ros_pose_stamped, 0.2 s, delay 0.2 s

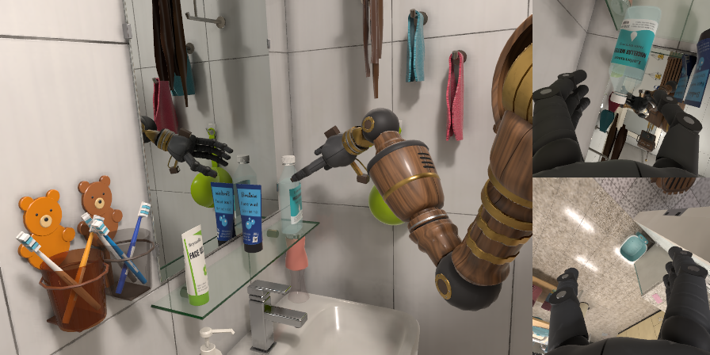R 424 -601 288, 0 0 -100, 0 100 0, 126, tips 0 -75 145, 23 74 147, 0 74 147, -23 74 147. L 697 294 178, 81 35 -46, -49 84 -22, 98, tips 0 59 145, 23 -57 147, 0 -57 147, -23 -57 147. Camera -292 684 390, 94 -26 -21, -28 -96 -7
right_pose: {position: {x: 0.4242, y: -0.6014, z: 0.2878}, orientation: {x: 0.000, y: 1.000, z: 0.000, w: 0.000}}
right_gripper: {position: 0.1261}
right_thumb: {thumb_x: 0.0000, thumb_y: -0.0753, thumb_z: 0.1451}
right_index: {index_x: 0.0230, index_y: 0.0736, index_z: 0.1467}
right_middle: {middle_x: 0.0000, middle_y: 0.0736, middle_z: 0.1467}
right_ring: {ring_x: -0.0230, ring_y: 0.0736, ring_z: 0.1467}
left_pose: {position: {x: 0.6972, y: 0.2943, z: 0.1784}, orientation: {x: -0.278, y: 0.809, z: 0.039, w: 0.516}}
left_gripper: {position: 0.0976}
left_thumb: {thumb_x: 0.0000, thumb_y: 0.0587, thumb_z: 0.1448}
left_index: {index_x: 0.0230, index_y: -0.0565, index_z: 0.1470}
left_middle: {middle_x: 0.0000, middle_y: -0.0566, middle_z: 0.1470}
left_ring: {ring_x: -0.0230, ring_y: -0.0566, ring_z: 0.1470}

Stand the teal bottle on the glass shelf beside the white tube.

right_pose: {position: {x: 0.4245, y: -0.6015, z: 0.2876}, orientation: {x: 0.000, y: 1.000, z: 0.000, w: 0.000}}
left_pose: {position: {x: 0.7208, y: 0.2856, z: 0.1618}, orientation: {x: -0.354, y: 0.880, z: 0.067, w: 0.310}}
left_gripper: {position: 0.0986}
left_thumb: {thumb_x: 0.0000, thumb_y: 0.0595, thumb_z: 0.1451}
left_index: {index_x: 0.0230, index_y: -0.0569, index_z: 0.1470}
left_middle: {middle_x: 0.0000, middle_y: -0.0569, middle_z: 0.1470}
left_ring: {ring_x: -0.0230, ring_y: -0.0569, ring_z: 0.1470}
